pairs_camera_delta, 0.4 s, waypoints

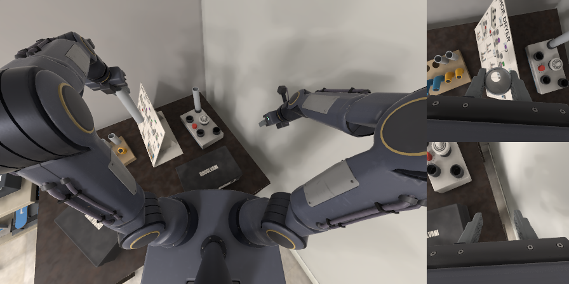R 247 -89 649, -13 12 98, 95 -26 16, 53. L -369 -204 569, -12 7 99, 97 -21 13, 39. Base. Head 0 59. Camera 847, 0 -52 -86

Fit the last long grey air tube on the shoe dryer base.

R: position x=+0 y=+0 z=+0 | L: position x=+149 y=-40 z=+0 rotation rx=-0.2 ry=+7.0 rz=+11.2 grip=-39 | base forward=+0 left=+0 turn_left=+0.0
